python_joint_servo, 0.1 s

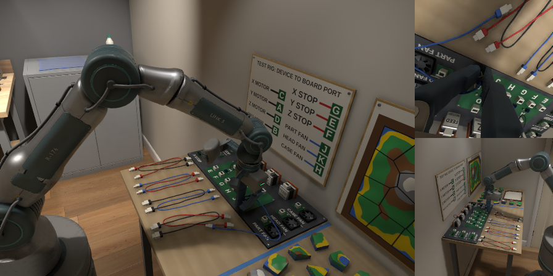R joints -11 34 89 5 58 -25, 610 135 38, -3 7 -100, -55 83 7, 10. Torso joints 70. Base. Camera 431 -500 628, 9 87 -49, 100 -8 5
arm.servo_j([-0.199, 0.594, 1.556, 0.084, 1.004, -0.435])
arm.gripper.move(0.010)
torso.move(0.070)
base.move(0.000, 0.000, 0.000)

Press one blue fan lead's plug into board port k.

arm.servo_j([-0.200, 0.598, 1.553, 0.083, 0.997, -0.434])
arm.gripper.move(0.000)
base.move(0.000, 0.000, 0.001)
